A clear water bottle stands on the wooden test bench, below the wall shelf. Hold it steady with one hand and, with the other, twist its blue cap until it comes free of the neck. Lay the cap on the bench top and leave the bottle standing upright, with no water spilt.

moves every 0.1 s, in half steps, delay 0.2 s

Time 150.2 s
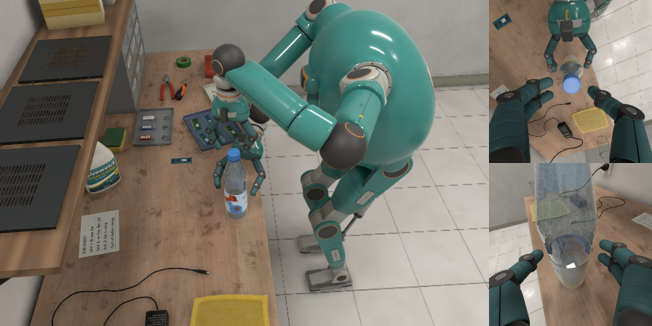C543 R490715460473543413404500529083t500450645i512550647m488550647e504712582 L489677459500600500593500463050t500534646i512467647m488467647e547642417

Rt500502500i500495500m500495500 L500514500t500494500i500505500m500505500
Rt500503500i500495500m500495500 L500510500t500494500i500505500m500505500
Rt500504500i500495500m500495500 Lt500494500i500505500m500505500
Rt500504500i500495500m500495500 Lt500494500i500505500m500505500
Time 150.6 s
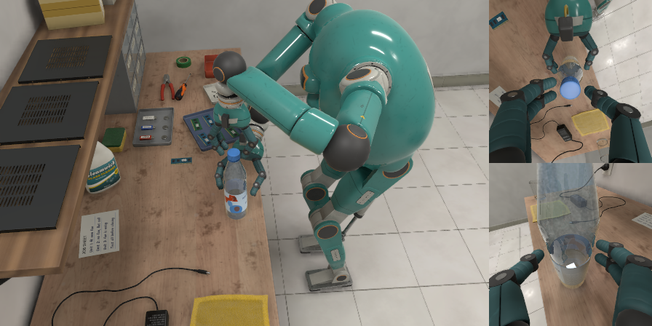C543 R491715460473543413404500529076t500451645i512545647m488545647e504712582 L490680458500600500593500462039t500528646i512473647m488472647e548643416

Rt500504500i500495500m500495500 Lt500494500i500505500m500505500
Rt500505500i500495500m500495500 Lt500494500i500505500m500505500
Rt500505500i500495500m500495500 Lt500499500i500505500m500505500
Rt500505500i500495500m500495500 Lt500496498i500502499m500503499
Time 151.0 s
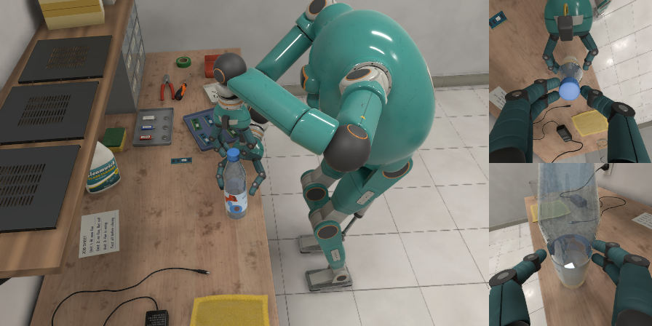C543 R491715460473543413404500529068t500455645i512540647m488540647e504712582 L490680458500600500593500462028t500522646i512477647m488477647e548643416

Rt500505500i500501500m500495500 Lt500488495i500507497m500508497
Rt500505500m500495500 Lt500480492i500511496m500512496
Rt500503500i500497500m500498500 Lt500479491i500514495m500514495
Rt500510499i500490499m500492499 Lt500481492
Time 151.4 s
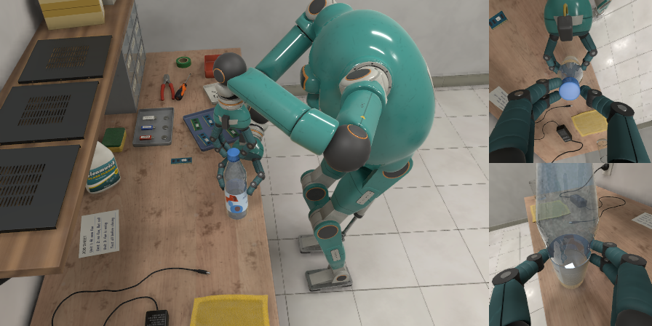C543 R491715460473543413404500529058t500460645i512537647m488535647e504712582 L490680458500600500593500462025t500521646i512479646m488479647e548643416

Rt500517497i500484498m500486497 Lm500515495
Rt500520496i500484497m500483496 L500500500
Rt500521495i500483496m500483496 L500502500
Rt500521495m500483496
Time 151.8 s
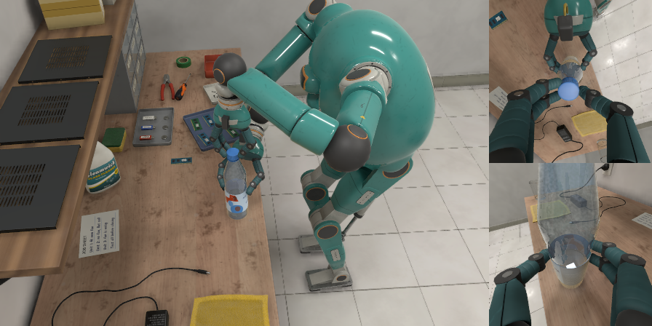C543 R491715460473543413404500529054t500463645i512535647m488533647e504712582 L490681458500600500593500462023t500519645i512480646m488479646e548643416

Ri500484497 L500502500
L500504500
hold
hold
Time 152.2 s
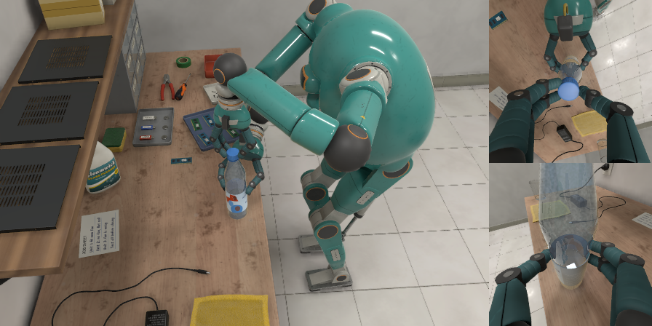C543 R491715460474543413404500529050t500465645i512533646m488532646e504712582 L490681458500600500593500462023t500519645i512480646m488479646e548643416

L500504500t500474488i500521492m500521492
L502506499t500470485i500524490m500524490
L504508498t500470484
Lm500524490
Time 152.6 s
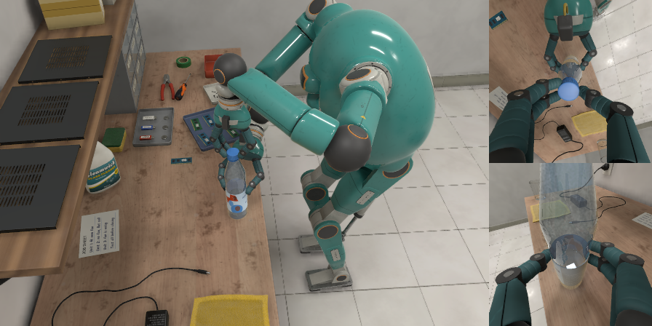C543 R491715460474543413404500529050t500465645i512533646m488531646e504712582 L490681458500600500593500462022t500519645i512480646m488479646e548643416

L502508499500496500500i500524490
L500508500500492500500
L500508500502486499500
L500508500501478497500
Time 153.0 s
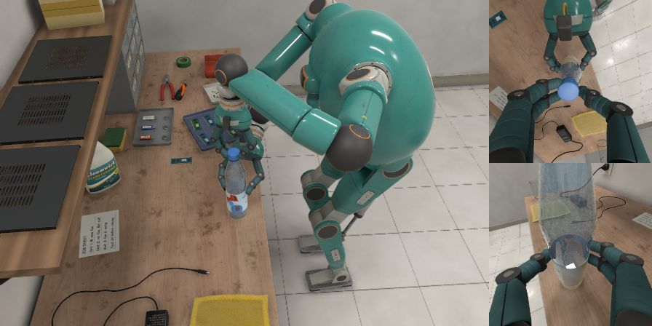C543 R491715460473543413404500529050t500465645i512532646m488531646e504712582 L490681458499600500593501464021t500518644i512480646m488480646e549643416

L500508500499472498500
L500508500499468498500
L500508500499468498500
L500508500499470498500
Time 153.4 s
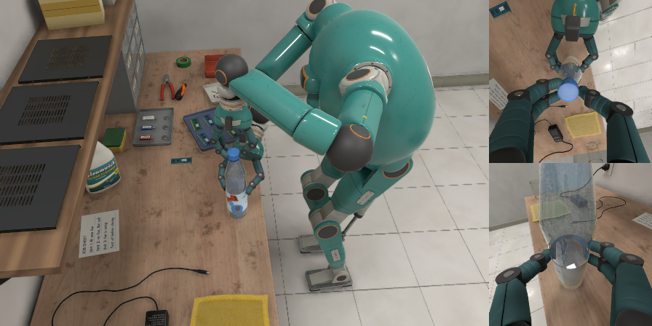C543 R491715460474543413404500529049t500465645i512533646m488531646e504712582 L490681459499600500598501479021t500518644i512481645m488479646e549643416

L500508500500480500500
hold
L501506497
hold
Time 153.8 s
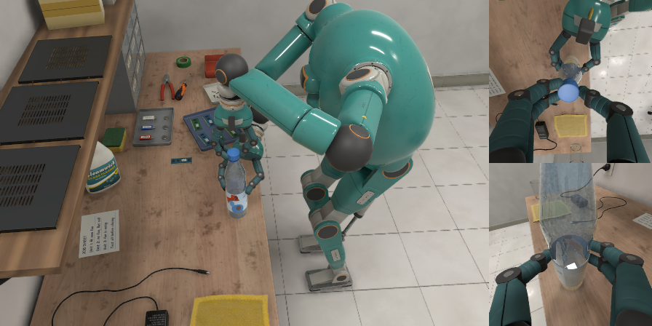C543 R491715460474542413404500528049t500466644i512533647m488532647e503712582 L490681459499600500600501495021t500518644i512482645m488479646e549642416

L501508497501494497500t500471485i500522491m500526489
L499508498501488497500
L499506498499482498500
L499506498499472498500
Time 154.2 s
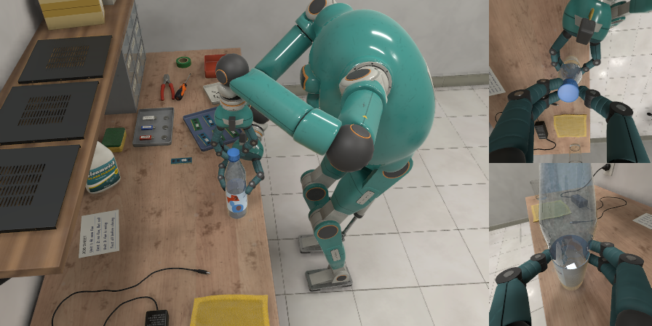C543 R491715460474542413404500528049t500466644i512533647m488532647e503712582 L490681459499600501600501496021t500518644i512482645m488479646e549642416

L500508500499466498500
L502508499499464498500
L502508499501464497500
L499508498501462497500
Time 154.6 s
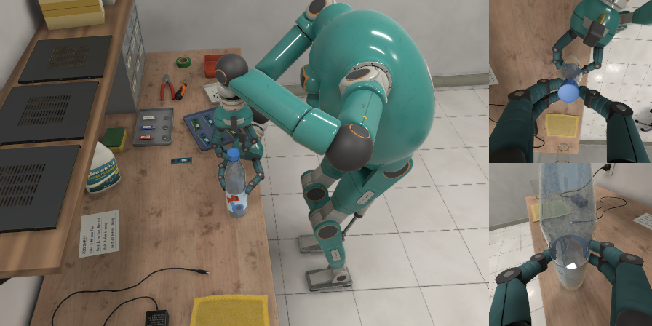C543 R491715460474542413404500528049t500467644i512533647m488532647e503712582 L490681459499600500599501511021t500518644i512482645m488479646e549643416

L499508498499464498500
L499508498500478500500
hold
L502508499501496497500
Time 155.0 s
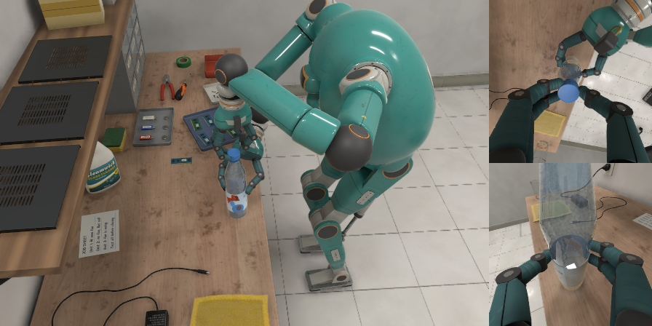C543 R491715460474542413404500529049t500467644i512533647m488532647e503712582 L490681459499600500593501536021t500518644i512482645m488479646e549642416

hold
hold
L499508498499484498500
L499506498499464498500
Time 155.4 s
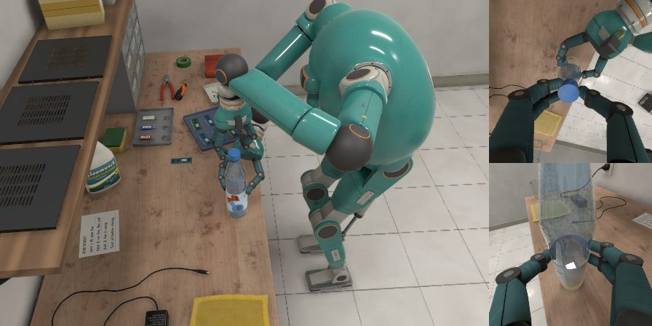C543 R491715460474542413404500529049t500466644i512533647m488532647e504712582 L490681459499600500592500538021t500518644i512482645m488479646e549642416

L499506498502438499500e503494501
L498506501502416499500
L497506499499400498500
L497506499499394498500
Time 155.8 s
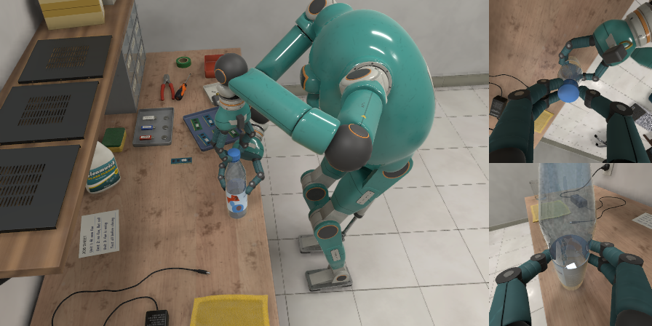C543 R491715460474542413404500529049t500466645i512533647m488532646e504712582 L490681459499600500580500560021t500518644i512482645m488479646e549642416

L497506499502390499500
L499504498502390499500e504494500
L498504496502390499500
L496504497500392500500i500521492
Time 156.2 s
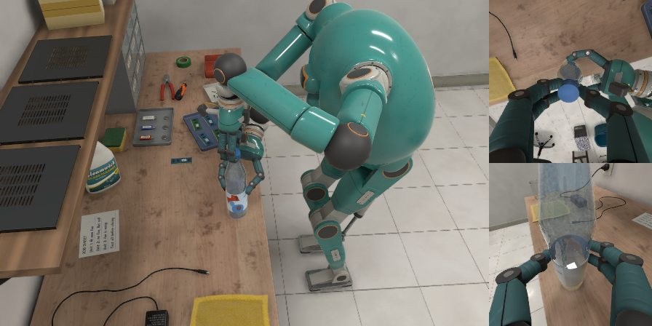C543 R491715460474542413404500529049t500466645i512533647m488532646e504712582 L489681459500600500518500598021t500518644i512482645m488479646e548642416

L498504496500404500500
L499504498500424500500
L500504500502454499500
hold
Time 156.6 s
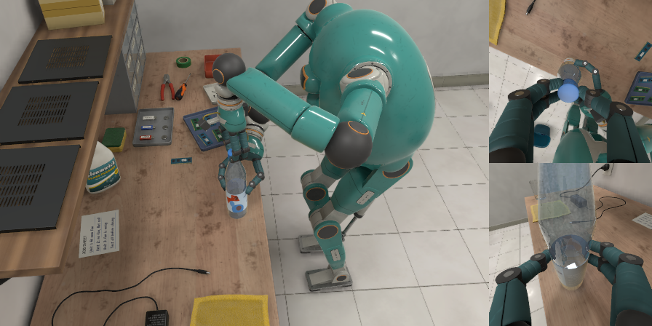C543 R491715460474542413404500529049t500466645i512532647m488532646e504712582 L489681458500600500445500584021t500518644i512482645m488479646e548641417

hold
hold
Rt500517497i500486497 L499504498500480500500t500475489i500517494m500522492
Rt500516497m500485497 L499504498500458500500t500478491i500515495m500519493
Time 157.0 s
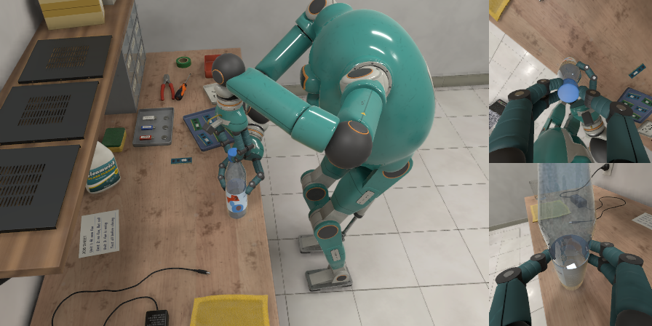C543 R491715460473543413404500529049t500466645i512532647m488532646e504712582 L489681458500600500430500571021t500518644i512482645m488479646e548641417

Rt500515497i500487497m500486497 L499504498500430500500t500482493i500512496m500516494e506494499
L501504497500406500500t500487495i500508498m500512496
Rt500515497i500488497m500487497 L501504497501396502500m500513496
L501504497500392500500
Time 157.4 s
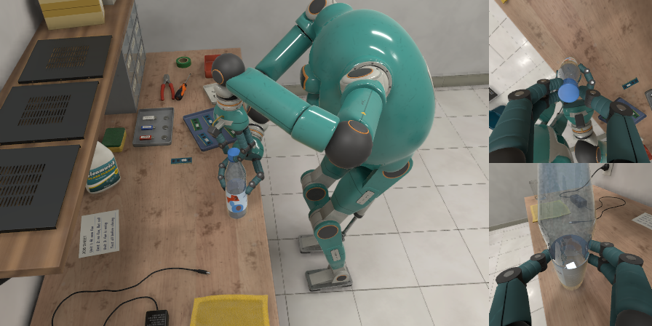C543 R491715460473542413404500529049t500466645i512532647m488531646e504712582 L489681458500600500408500540022t500519645i512482645m488479646e549640417

Rt500514497 L501504497500390500500
L501502497500388500500
L503502496500388500500e509490500
L504502498500390500500
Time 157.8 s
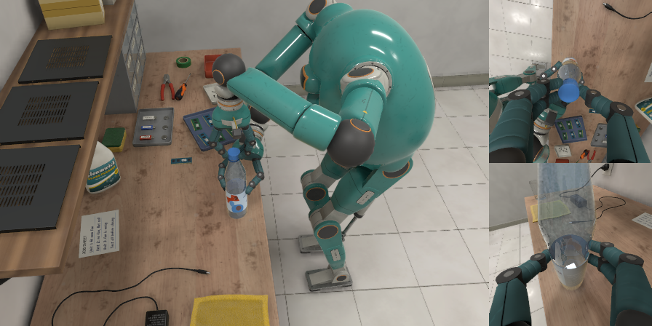C543 R491715460473542413404500529049t500466645i512533646m488531646e504712582 L489680458500600500407500463022t500520645i512481646m488479646e549640417

L504502498500390500500
L502502499500392500500
L503502501500392500500
L503502501500396500500
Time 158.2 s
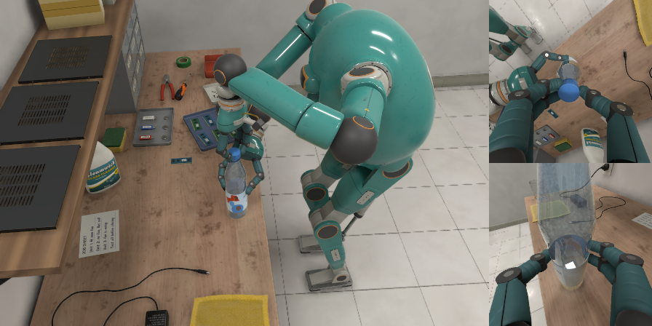C543 R491715460474543413404500529049t500465645i512532646m488531646e504712582 L490680457500600500453500412022t500520645i512481646m488479646e551638417

L503502501500410500500
L500502500500430500500
L500498500500460500500
L500492500
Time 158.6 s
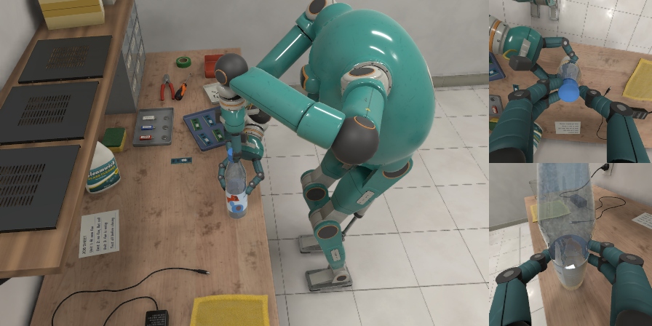C543 R491715460473543413404500529049t500465645i512532646m488531646e504712582 L490680458500600500525501403022t500520645i512481646m488479646e551638417

L500482500
L500476500500500500500
L500474500
L500478500
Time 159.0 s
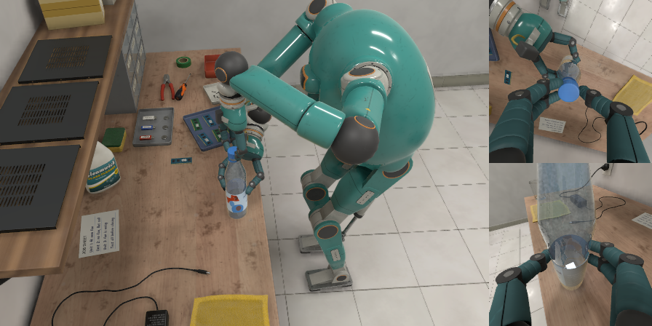C543 R491715460473543413404500529049t500465645i512532646m488531646e504712582 L490678458500600500542501409022t500520645i512481646m488479646e551638417

L500486500
hold
hold
hold
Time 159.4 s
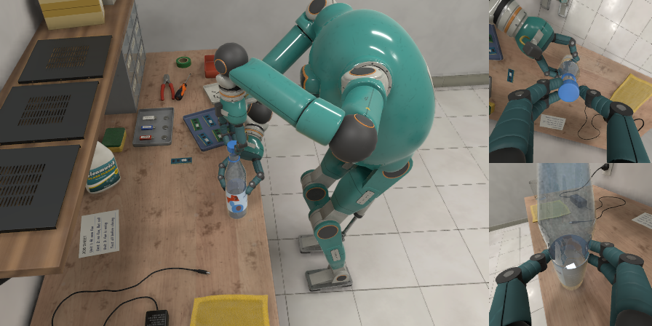C543 R491715460473543413404500529049t500465645i512532646m488531646e504712582 L490674458500600500542501409022t500520645i512481646m488479646e550637417

L500500487
L502500468
L503500445
L504502424
L506514405497500499500
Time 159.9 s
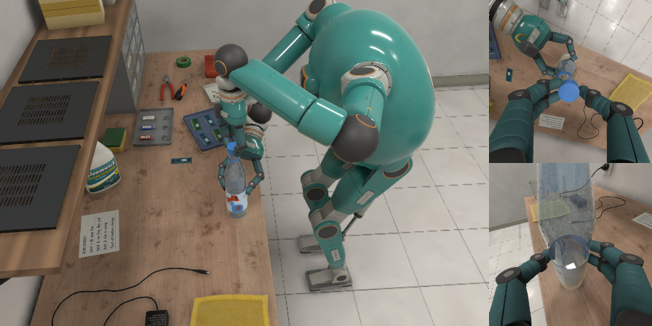C543 R491715460473543413404500529049t500465645i512532646m488531646e504712582 L491674455500600501542501409022t500520645i512481646m488479646e552637417

L507532398
L505558412
L506582432
L504600455
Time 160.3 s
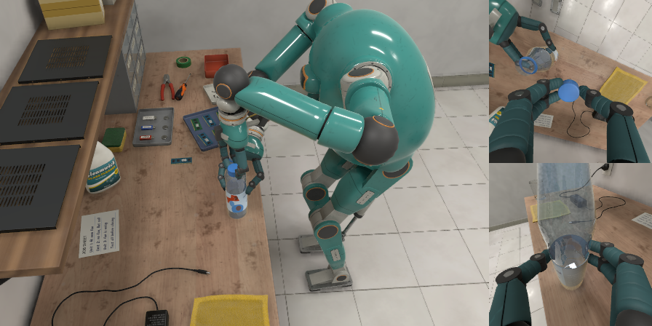C543 R491715460473543413404500529049t500465645i512532646m488531646e504712582 L492678433500600500542500409022t500520645i512481646m488479646e563637415

L503606471
L503610483
L502610490
L502608495
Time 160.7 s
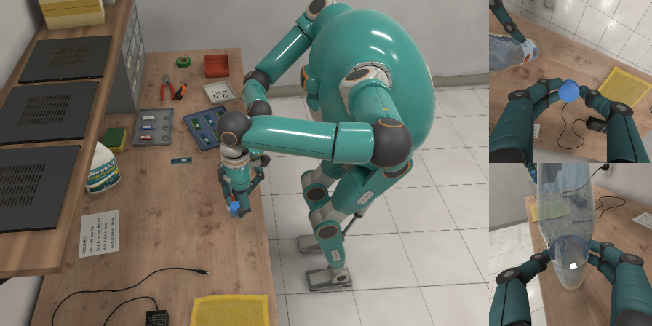C543 R491715460473543413404500529049t500465645i512532646m488531646e504712582 L492700424500600500542500409022t500520645i512481646m488479646e566639414

L501602497
L502588499
L502572499e482514500
L500550500
